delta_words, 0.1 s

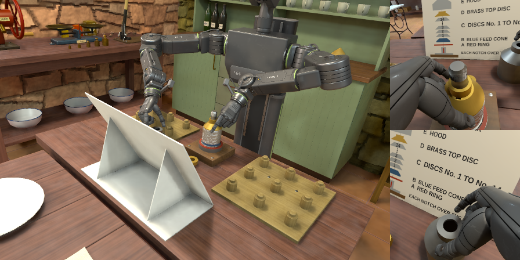R -105 474 947, 43 85 -32, -60 0 -80, 41, tips 13 3 104, 12 76 105, 6 36 62, -8 33 55, -18 33 50. L 109 464 976, -52 85 12, 21 0 98, 44, tips 12 -1 105, 12 -79 106, 5 -37 53, -8 -36 47, -18 -35 43. Base. Camera 1346, 3 45 89, 100 -8 0

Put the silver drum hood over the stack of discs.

R down 8 tipaway 0 close 3t500503500i500497500m500500500r500500499l500499500 L right 0 close 15t500485500i501516501m500500500r500501500l501501501
